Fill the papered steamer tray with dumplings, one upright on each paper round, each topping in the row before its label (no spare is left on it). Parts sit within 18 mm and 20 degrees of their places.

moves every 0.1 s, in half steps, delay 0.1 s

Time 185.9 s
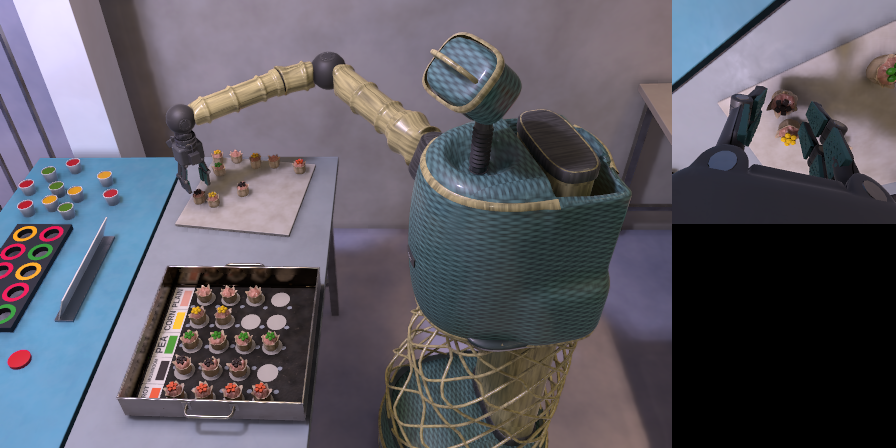C541 R370794651500600500579500561054e480727700

R501556496
R503560497
R501546498
R501528498
R501514498
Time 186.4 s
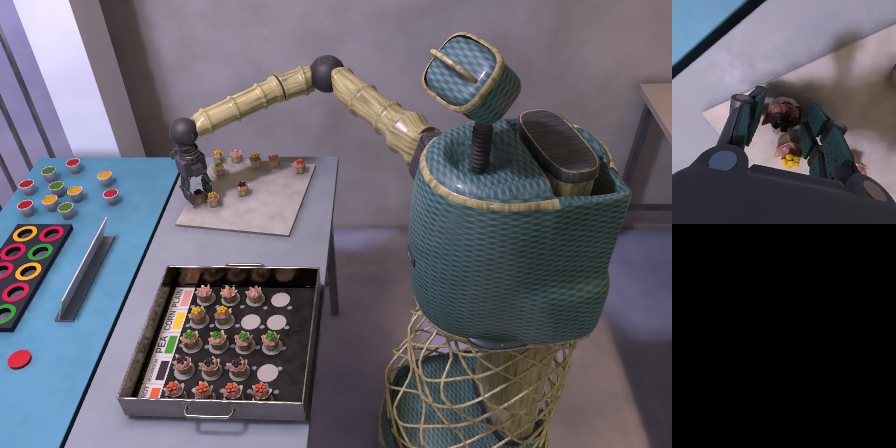C541 R370806650500600500579500562054e479730699

R501506498
hold
R500500500500500500487
hold
hold
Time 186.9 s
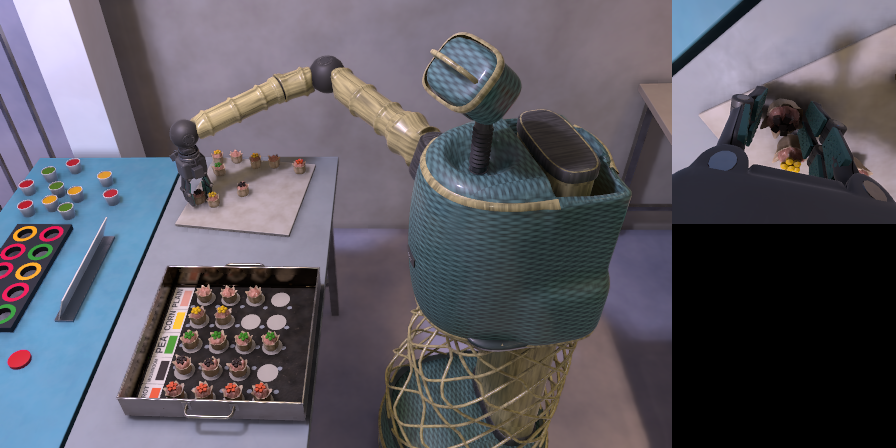C541 R370806651500600500579500562042e479730699

hold
R500502497500500500497
hold
R501502498
R501502498500500500497
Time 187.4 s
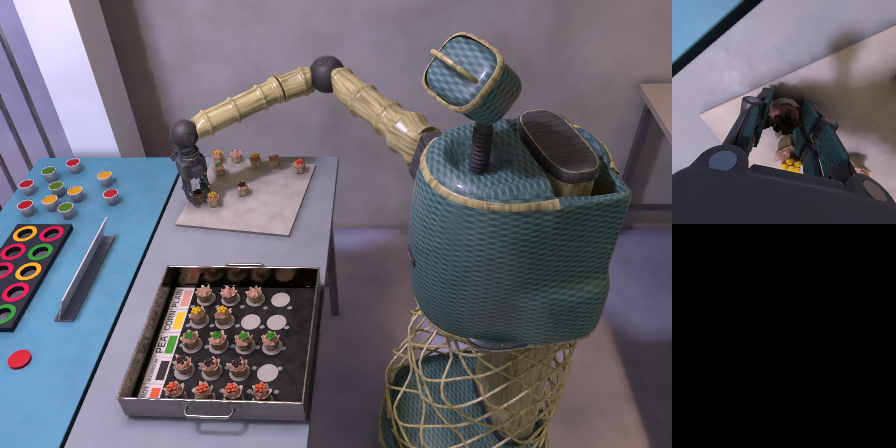C541 R370806650500600500579500562038e479730699

hold
hold
hold
R501478498
R501452498
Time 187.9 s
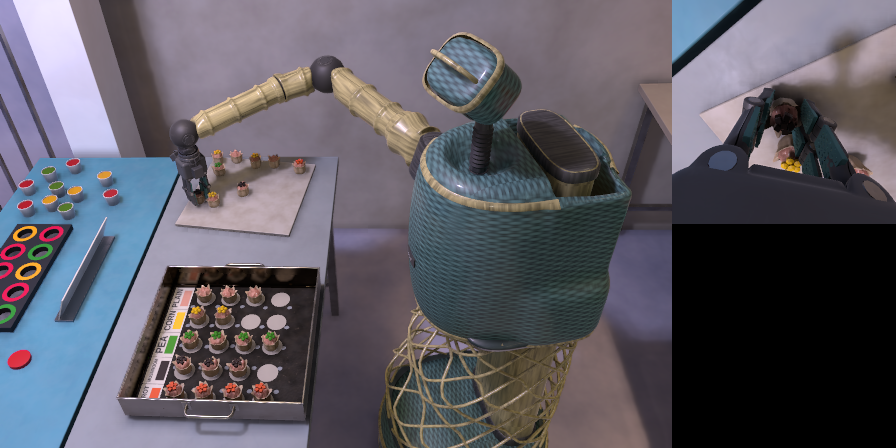C541 R370803650500600500579500562036e479730699

R506426489
R511416473
R521426445500498500500e501484498
R533448418500496500500
R540470403501494498500
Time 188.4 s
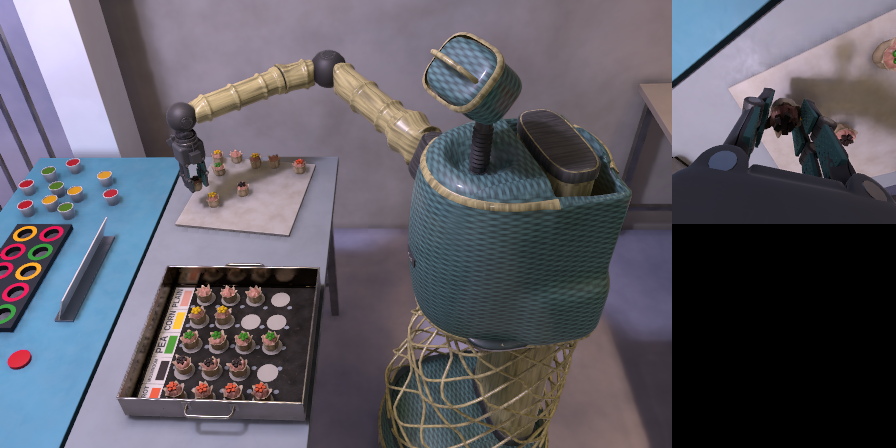C541 R376786637499600500578500563036e479725699

R542484395501490498500
R543496393498488499500
R545502394498486499500
R543502396498486499500e471492476
R543502393498484499500e467494473
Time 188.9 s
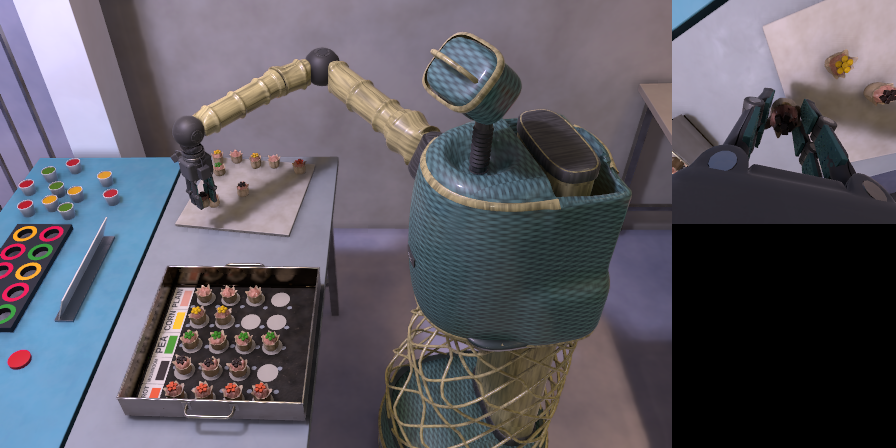C541 R387784610500600500570500572036e474721694

R543502393498482499500
R543502396500480500500
R542502395500478500500
R543502393498478499500
R543502393498478499500e455488453
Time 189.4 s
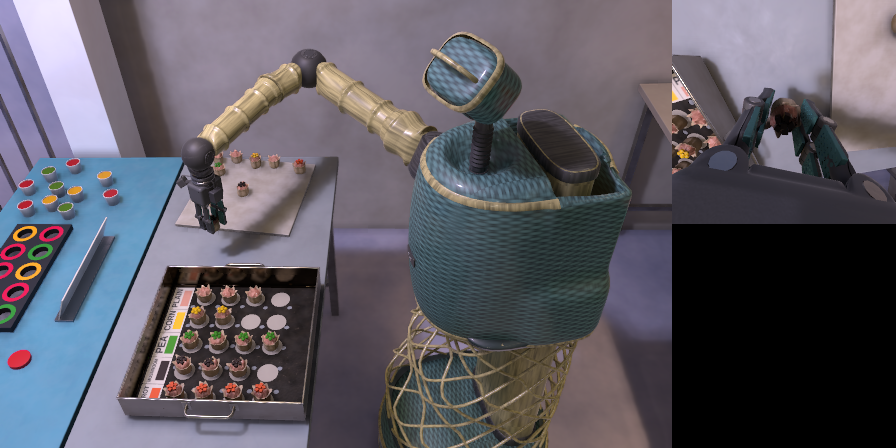C541 R397784584500600500556500583036e463717684

R543502396500478500500e455490451
R543502396500478500500
R543502396498478499500
R542500395498478499500
R542500395498478499500
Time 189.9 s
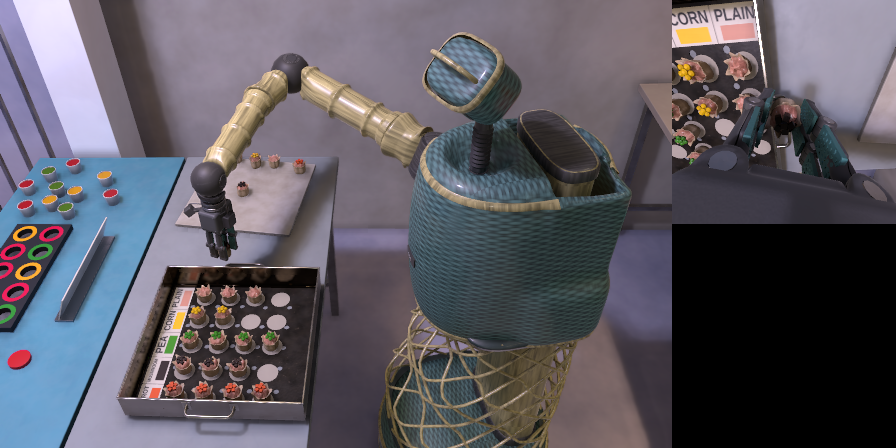C541 R408784556500600500538500592036e450713668

R543502396500478500500e453490425
R543502396500480500500
R543502396498482499500
R542500395497482500500
R543502396499482502500
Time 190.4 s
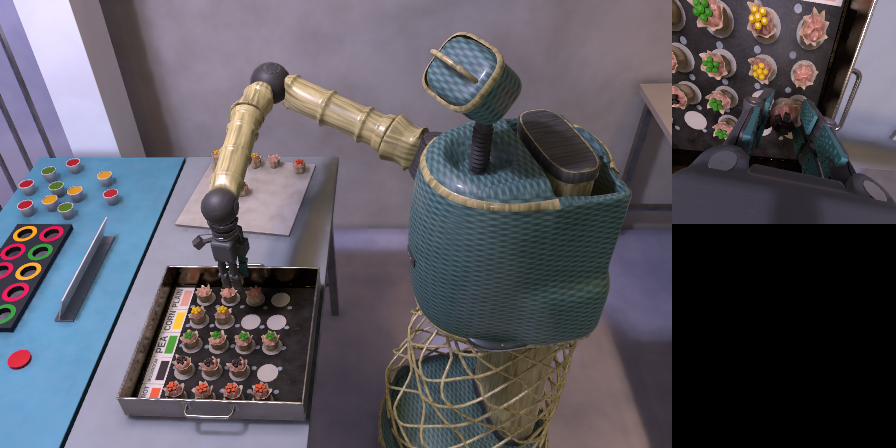C541 R420784528500600500521500598036e438709645

R542502398500484500500e465492407
R542502398498486499500e467498404
R543502396498490499500e471498402
R543506396498492499500
R542514398500494500500
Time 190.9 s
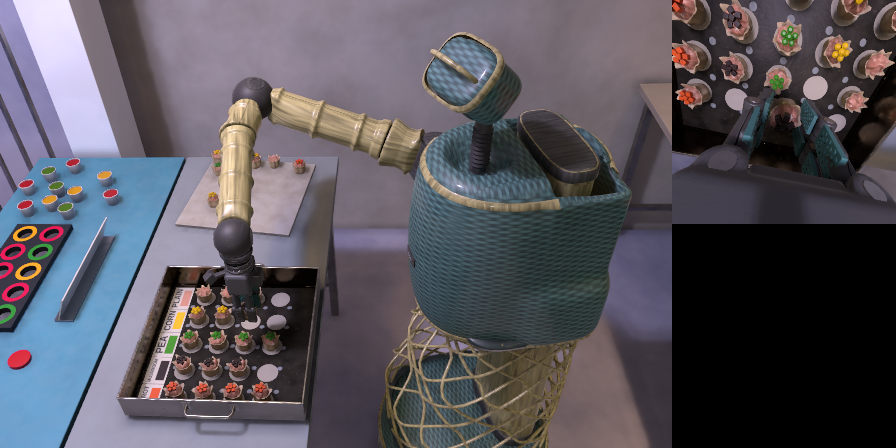C541 R432785498501600501508499600036e430707619

R537530404499496502500
R534550414
R524572442
R512584469
R505576491498500499500e489546486
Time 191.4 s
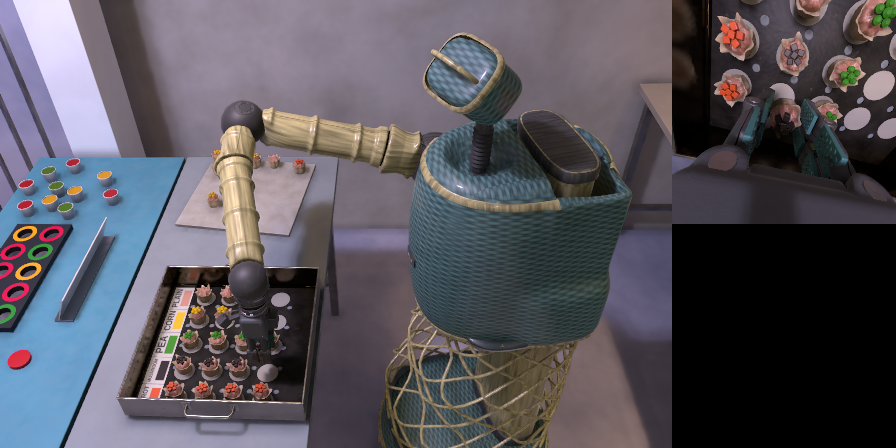C541 R438801481500600500507500600036e426712597

R501558498
R499538502
R500524500
hold
R500504500
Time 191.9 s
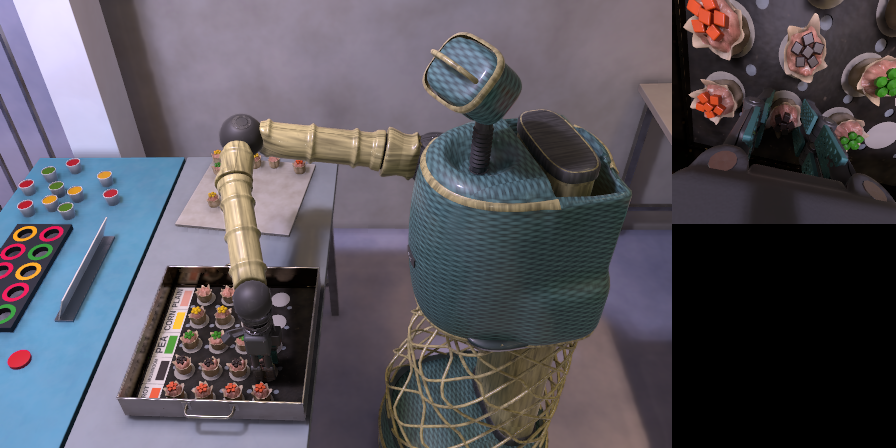C541 R439808481500600500507500600036e424718596

hold
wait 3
R500502503
hold
hold
hold
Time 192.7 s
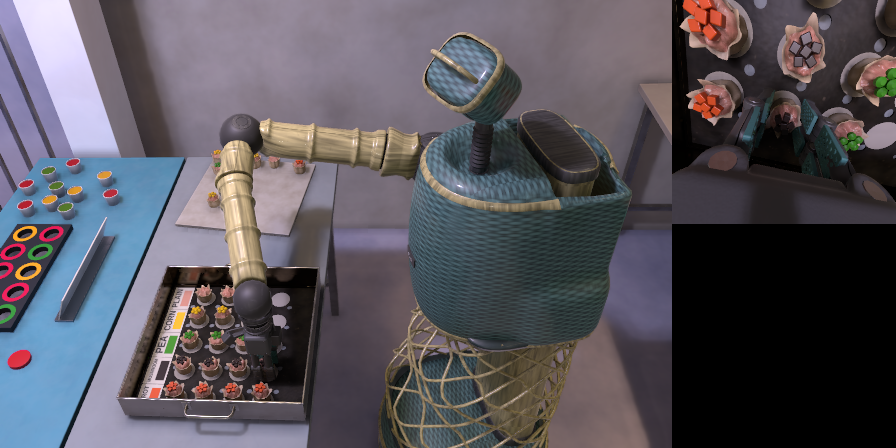C541 R438808482500600500507500600036e424718597

R500502500500500500516
hold
hold
hold
R501498498
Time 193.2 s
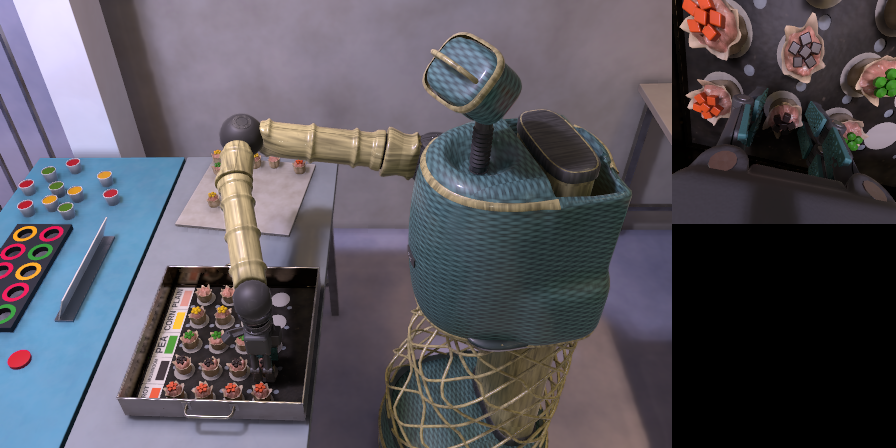C541 R438808482500600500507500600052e424718597

R501480498
R502456501
R498430509
R494418521
R482430550
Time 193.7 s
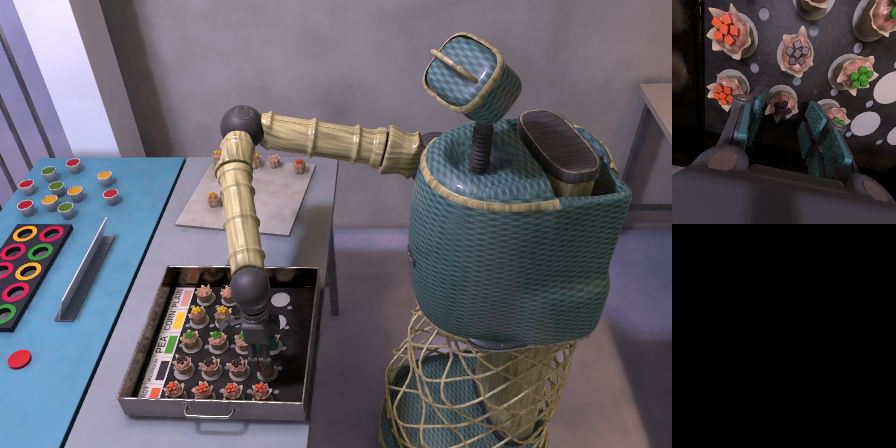C541 R438794484500600500507500600052e426711600

R474454579500498500503e515480587
R466478599e516496604
R464494605500498500500e519506606
R464500605502496501500e524506607
R464502605503496500503e526512604
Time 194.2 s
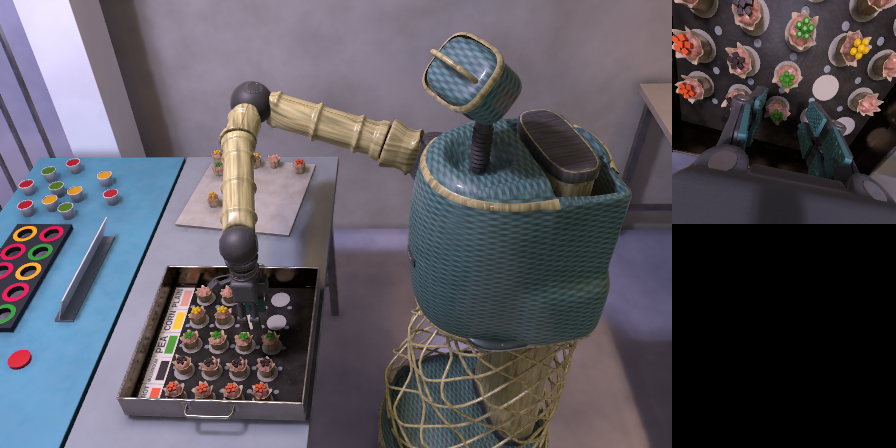C541 R428787511500600499504501600055e431709627

R464502605501496498503e532512601
R464504605501494498500e536510599
R464502605502494501500e540512594
R465500603502494501500
R464502605502494501500
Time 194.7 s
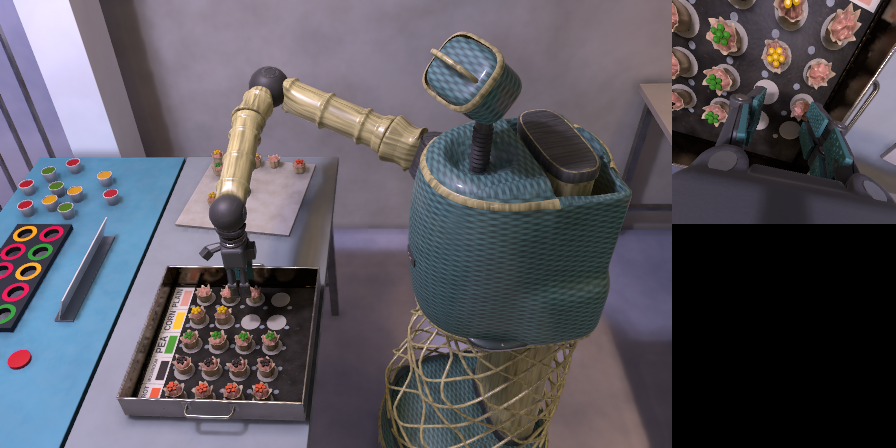C541 R419787540500600499499501600055e441713654

R464502605502492501500
R465502603500492500500
R464502602501492498500
R462502603503492500500e552522573
R462502603502492501500
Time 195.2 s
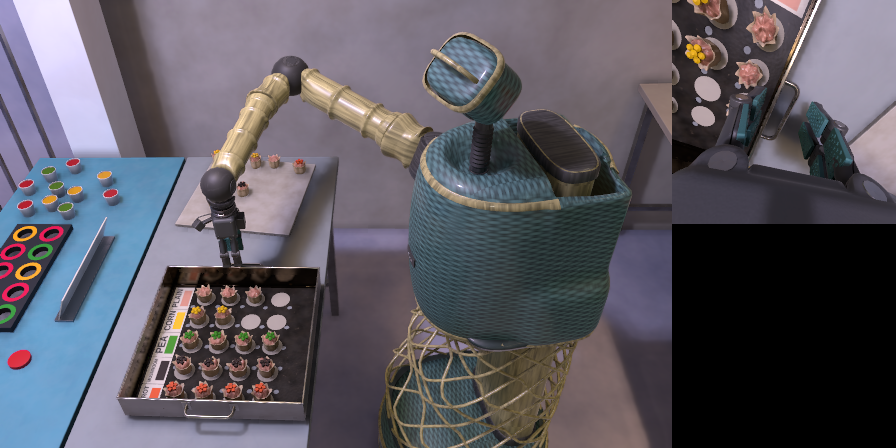C541 R410788565500600499492501600055e455717676

R464502605502494501500
R465500603502494501500
R465500603502492501500
R465500603502492501500
R464502605502494501500e549522545
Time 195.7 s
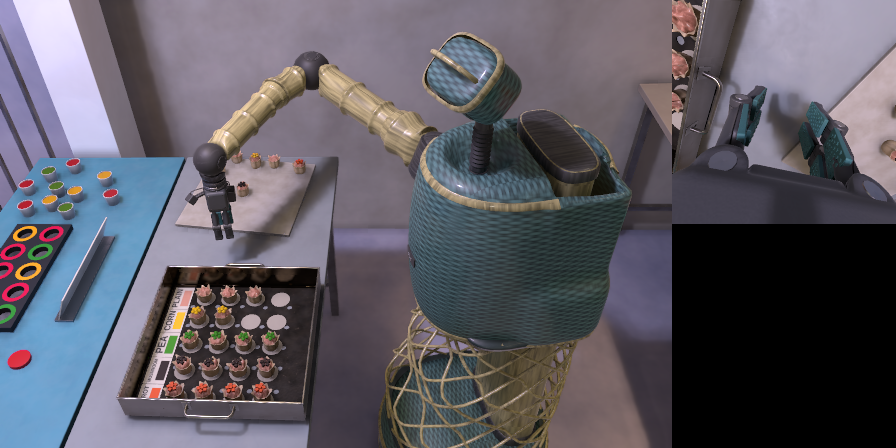C541 R401788593500600499485501599055e470722692

R462502603502494501500
R464502605
R465500603503496500500
R465502603503496500500
R464504602500496500500
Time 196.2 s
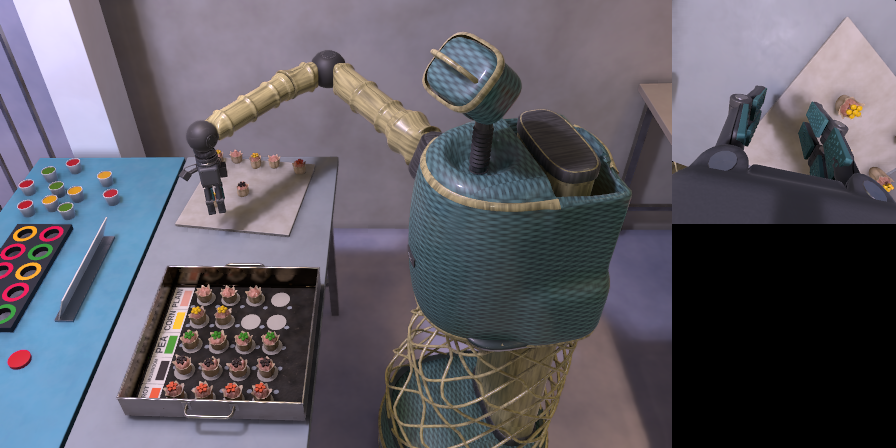C541 R390788625500600500481500598055e481726701

R464510602
R467516597502498501500
R473526574e514520511
R483530546e508516506
R494522521
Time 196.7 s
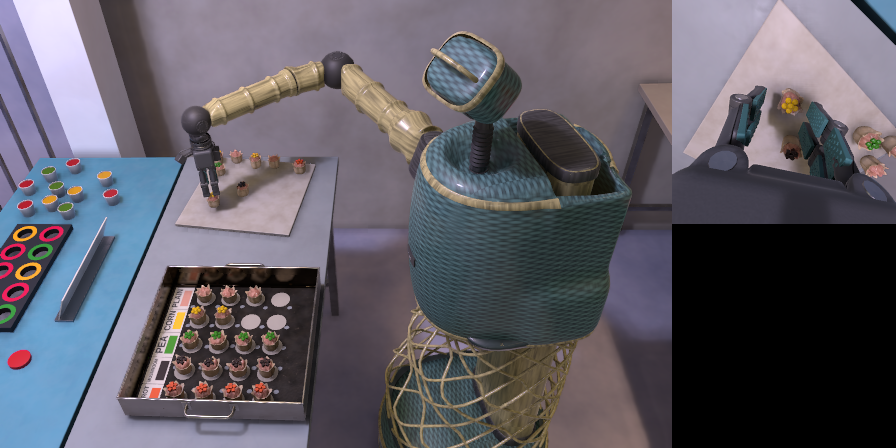C541 R383794645501600499479501598055e487730705

hold
R500498497
hold
hold
R501502498
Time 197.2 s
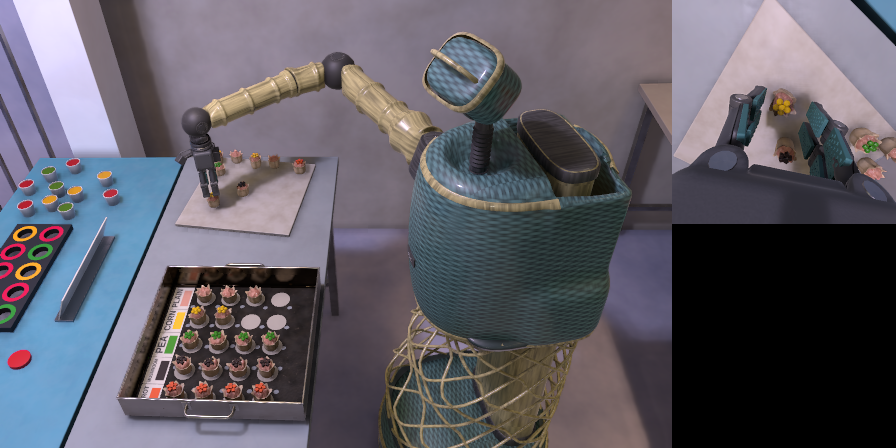C541 R383794645500600500479500598055e487730705

hold
R501502496
hold
hold
hold
R501528498
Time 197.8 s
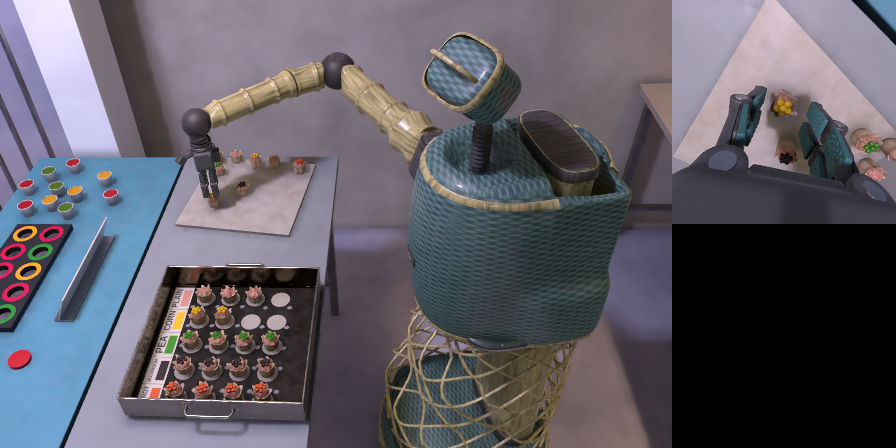C541 R383794644500600500479500598055e487730705

R501554498
R501560498
R501546498
R501528498
R501514498
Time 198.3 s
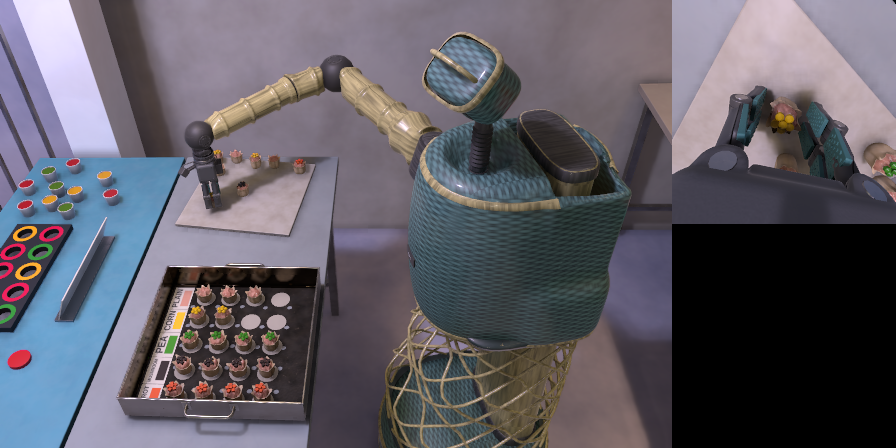C541 R383806644500600500479500598055e486733704

hold
hold
R501500498500500500486
hold
hold
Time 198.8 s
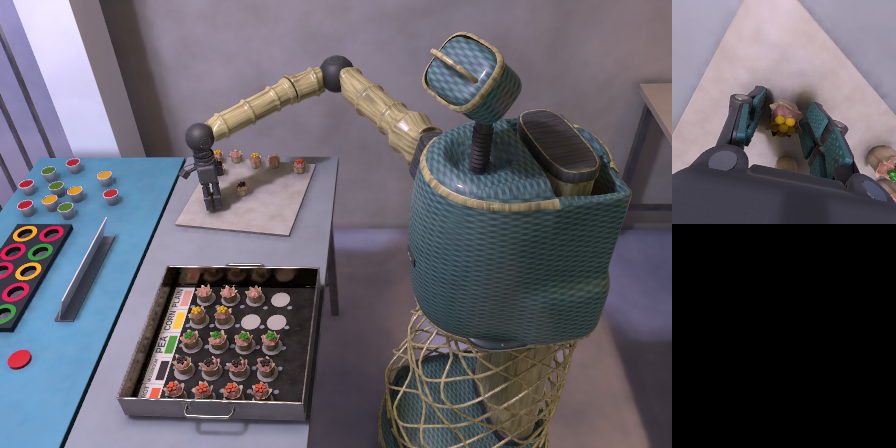C541 R383806644500600500479500598042e486733704

hold
R498502499500500500497
hold
R501502498
R501502498500500500497
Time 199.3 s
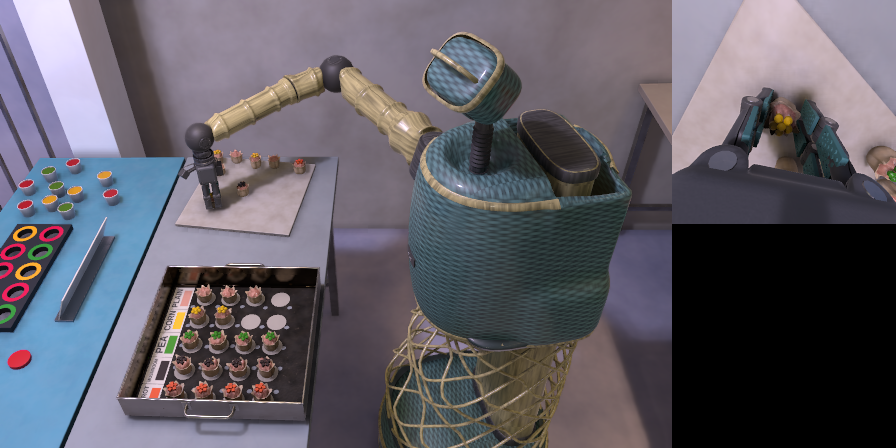C541 R383806644500600500479500598038e486733704

hold
hold
hold
R501480498
R501454498
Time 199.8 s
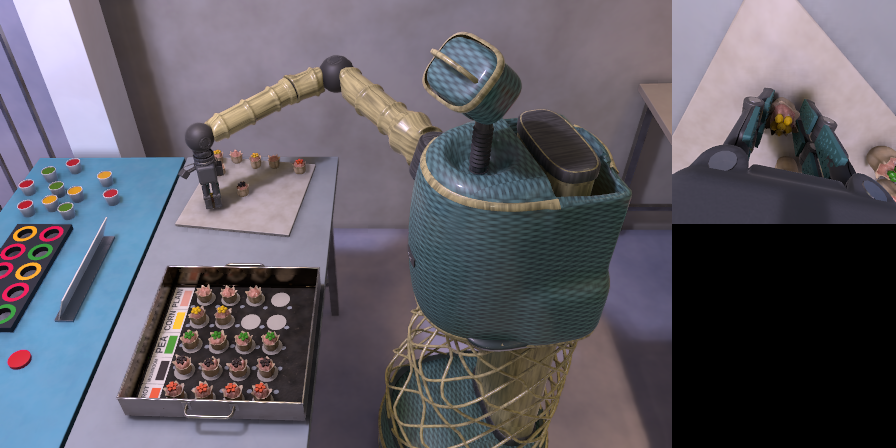C541 R383803644500600500479500598036e486732704

R505428491
R509418476
R517428447
R527446419500502500500e480488486
R533468403500504500500
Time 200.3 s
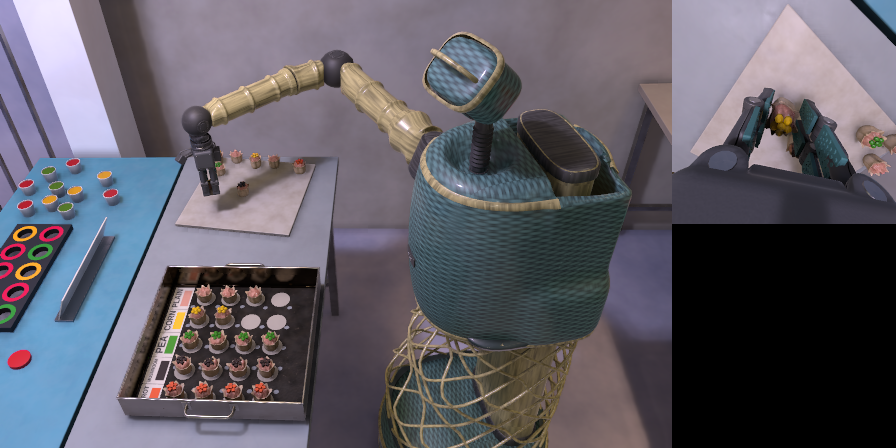C541 R387787634500600500480500598036e485728703

R535484400500506500500
R535496397501506498500
R536500395500508497500
R535502394498508499500
R536502395498508499500
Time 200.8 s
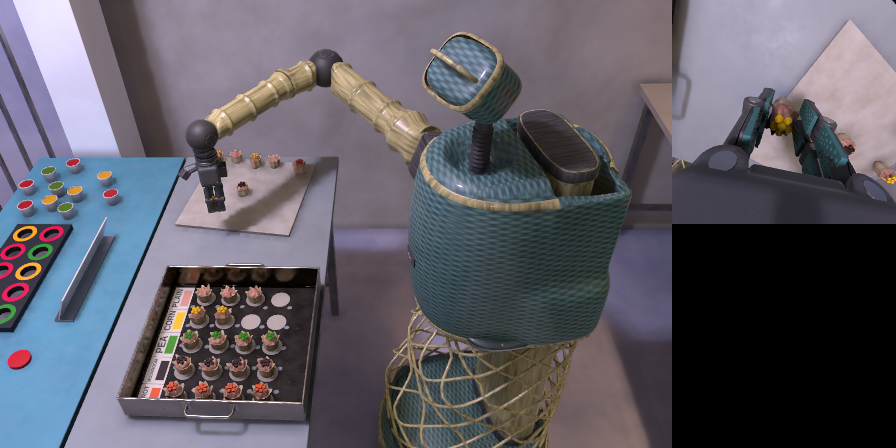C541 R396784607500600500486500599036e476723696

R535502397500510500500e457486465
R535502397500510500500e453488459
R535502397498510499500
R536502395498510499500
R535502397498510499500
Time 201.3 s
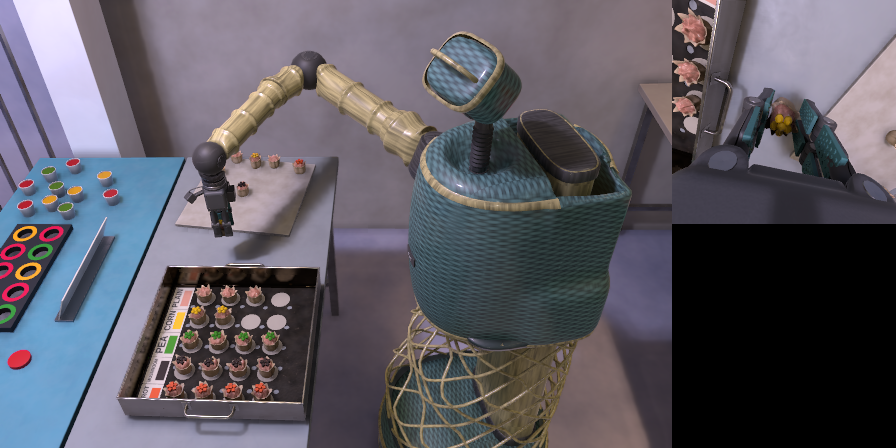C541 R405784579500600501495499600036e463718684

R536502395498510499500
R535500397497510500500e449484436
R535500397499508502500e449486433
R536502398500508500500e450484428
R535502397498506499500e451482421
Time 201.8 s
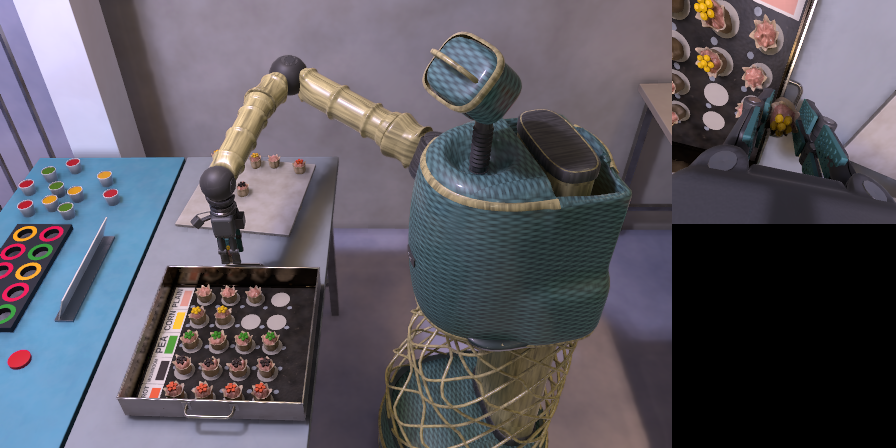C541 R415784549500600501505499600036e448713666

R535506397498504499500e453484421
R535514400498504499500e454490417
R533534406e456502418
R528554417e459514423
R520574444e469528446
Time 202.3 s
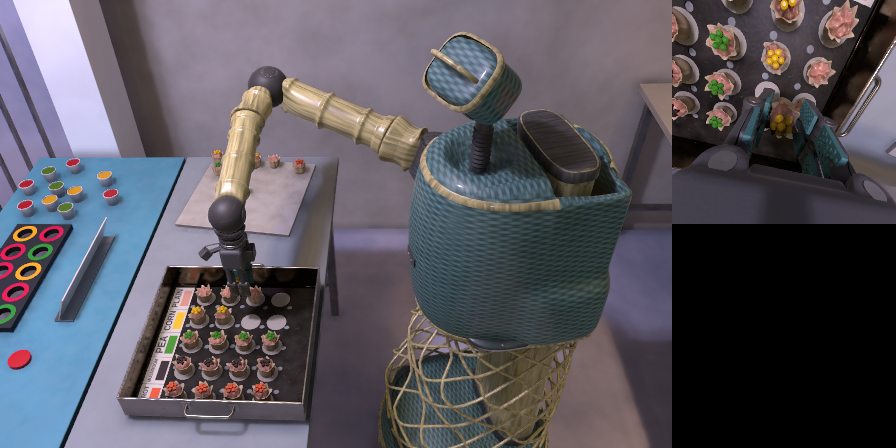C541 R424793524500600501507499600036e436712643

R508582471e478540470
R503574490
R500556500
R500536500
R500522500
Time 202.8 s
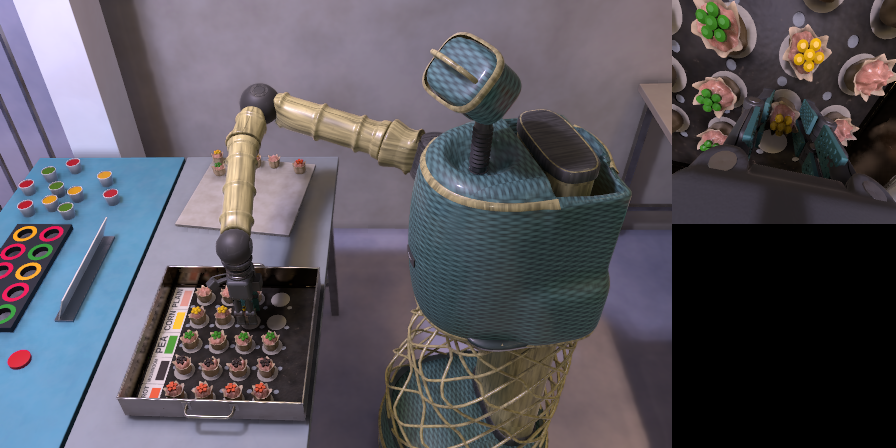C541 R424808522500600500507500600036e432720638

hold
R500504500
hold
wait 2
R500502500500500500516
hold
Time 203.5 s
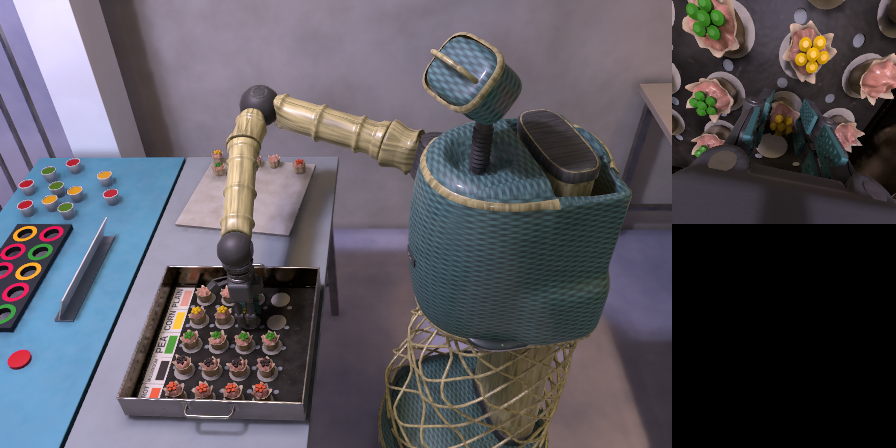C541 R424808522500600500507500600037e432721638

hold
hold
R501498498
R503480500
R502456501
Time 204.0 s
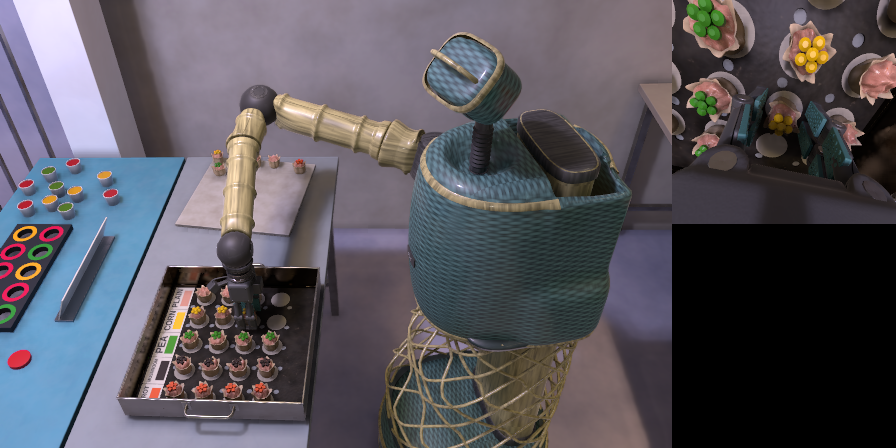C541 R424805522500600500507500600052e433720639

R501430508
R501416521
R503428554e533470558
R503452585500500500503e544488585
R501478607500500500503e553504600
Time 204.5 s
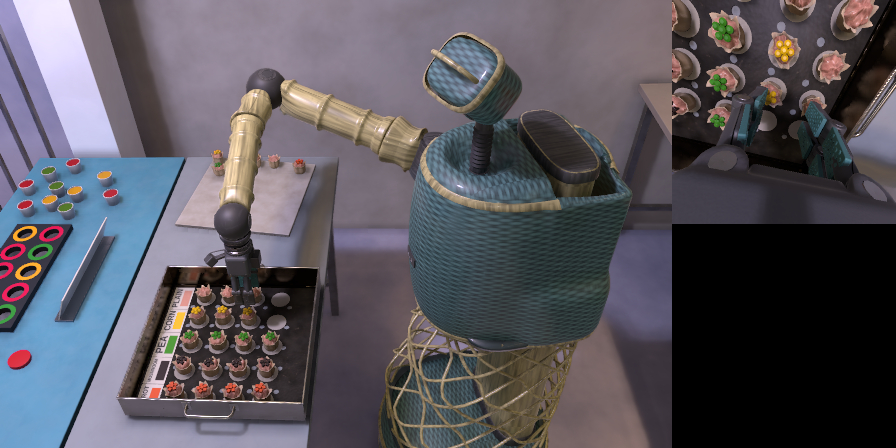C541 R425789533500600500507500600054e440712651

R502494612e559512605
R503502611501502498500e563514600
R503502611e567518595
R502504612502502501500e572522595
R503504611e576524590
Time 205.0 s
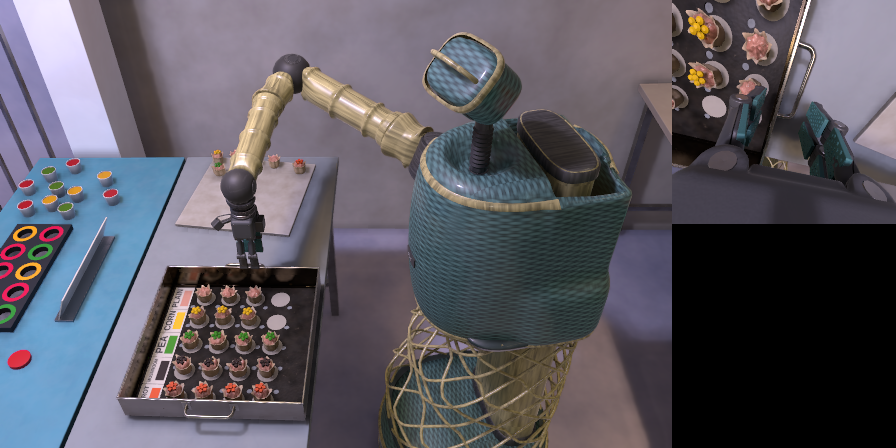C541 R425787563500600499508501600055e458716678

R503502611e580526586
R503502611503502500500
R503502611
R502502612501502498500
R502502612501502498500
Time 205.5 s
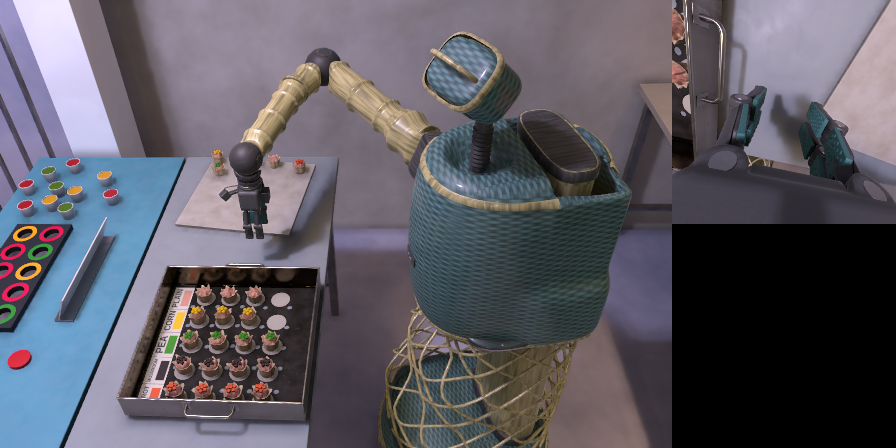C541 R426788596500600499509501600055e481724700

R503502611
R503502611502502501500
R503502611
R502502612503502500500
R502502612503504500500
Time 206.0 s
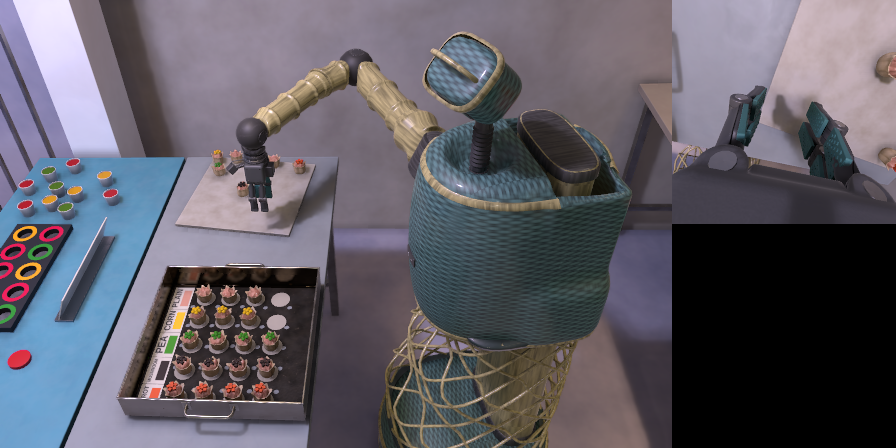C541 R427788623500600499511501599055e506734714

R503502611
R503500611
R500500611502502501500
R500502611
R503502611
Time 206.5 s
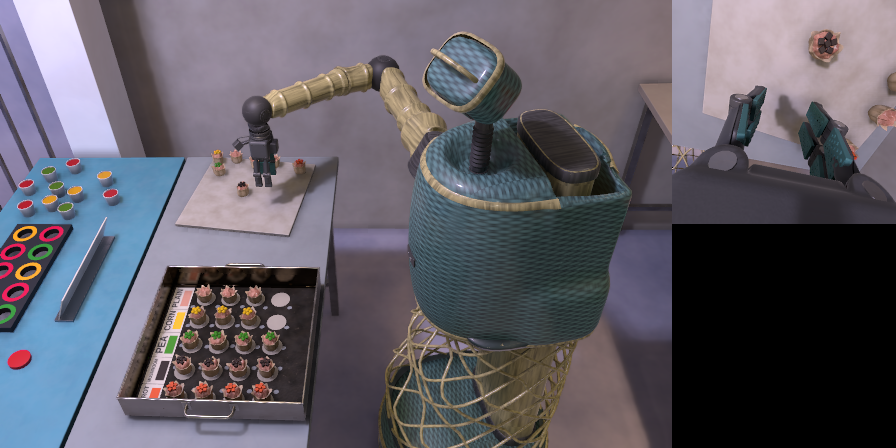C541 R428788653500600499513501599055e527744720

R502500612503502500500
R500500611e551520508
R500502611e545512505
R501510609e543516504
R502518605
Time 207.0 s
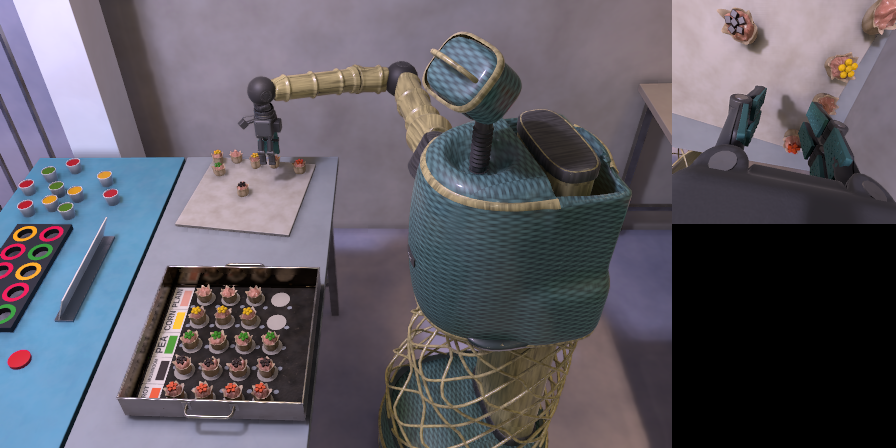C541 R429789683500600499513501599055e541750722

R501526581
R498528553
R498518522
R500506503
hold
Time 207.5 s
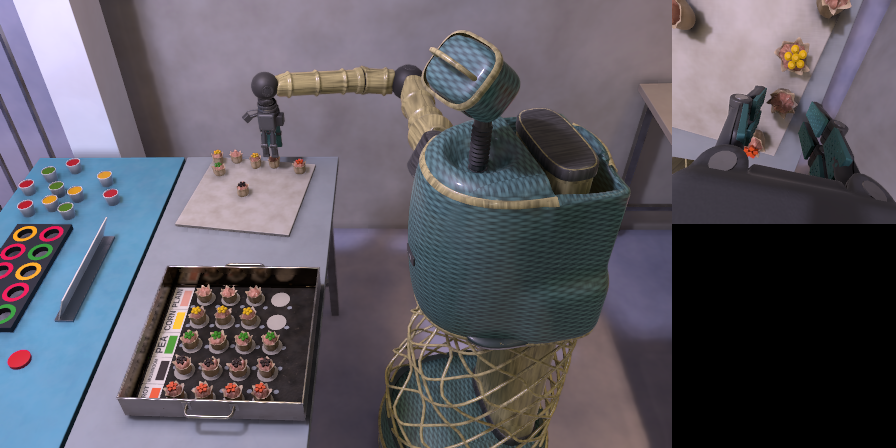C541 R429794696500600499513501599055e545753722

hold
hold
hold
R500494490
R500494490
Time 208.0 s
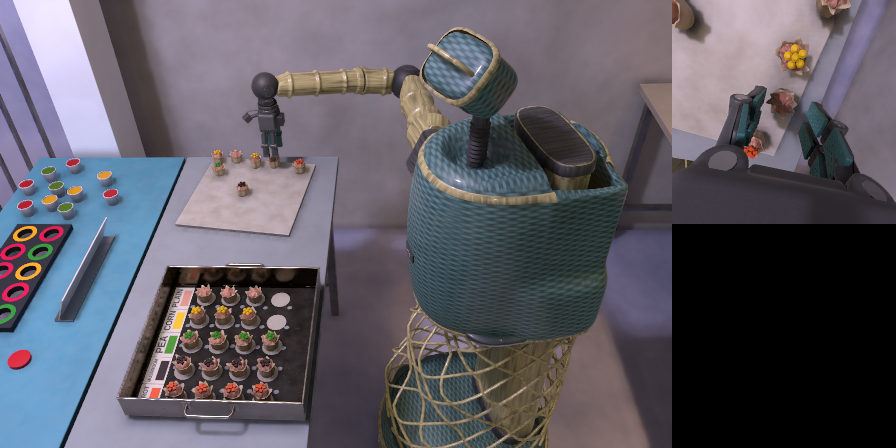C541 R429794696500600500513500599055e544752722

R500494490
hold
hold
hold
hold
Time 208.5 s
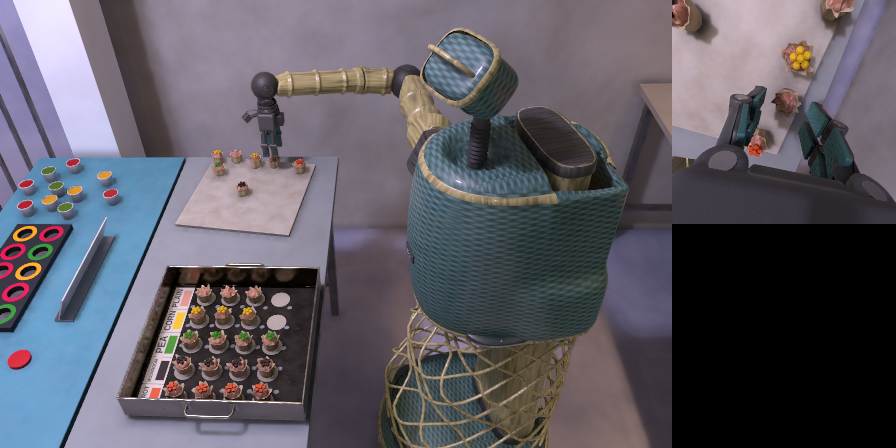C541 R429793694500600500513500599055e544752722

R499530502
R499558502
R500564503500502500500
R500548503
R500532503
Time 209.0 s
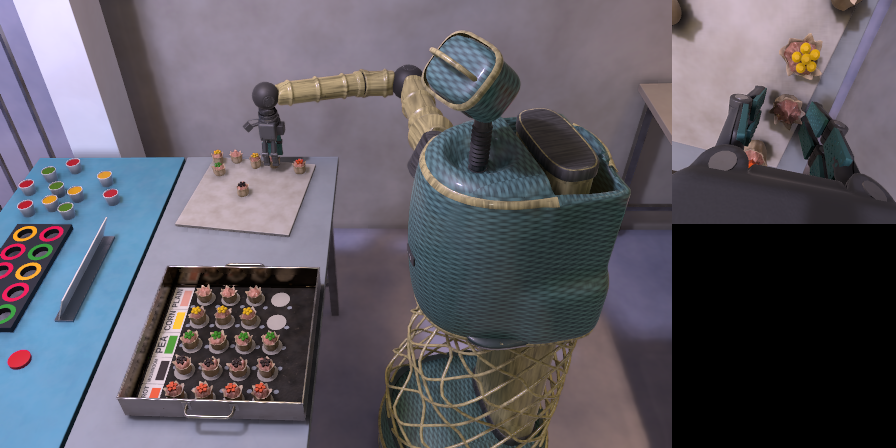C541 R429803694500600500514500599055e545753722

R499518502
R500508500
hold
R501500498500500500488
hold
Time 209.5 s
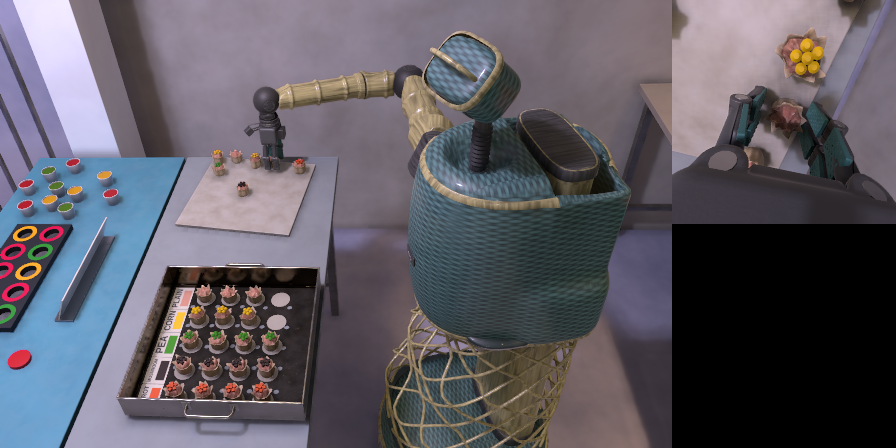C541 R429806695500600500514500599051e545753722

hold
hold
hold
hold
hold
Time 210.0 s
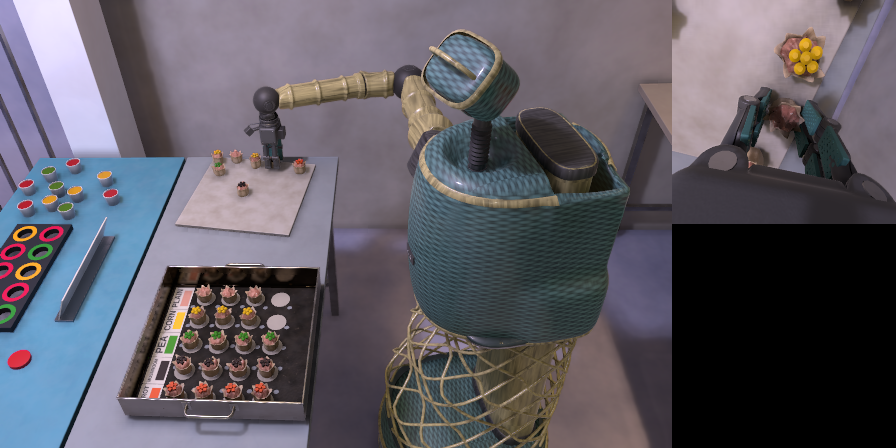C541 R429806695500600500514500599043e545753722

hold
R501498496500500500497
hold
hold
hold
